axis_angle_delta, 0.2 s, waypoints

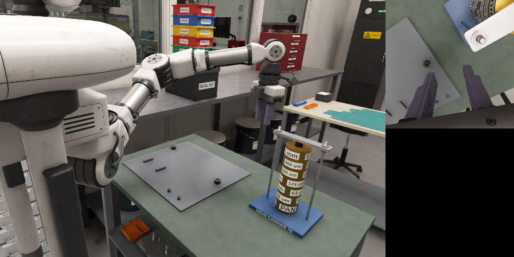R 781 -138 1157, 0 1 -100, -40 -92 -1, 36. Base. Camera 8 -515 1440, 69 62 -37, 68 -73 4

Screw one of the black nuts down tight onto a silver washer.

position: -0.8 3.6 -3.8; rotation: 0.03 0.28 0.96 0.7
base: 0.0 0.0 0.0
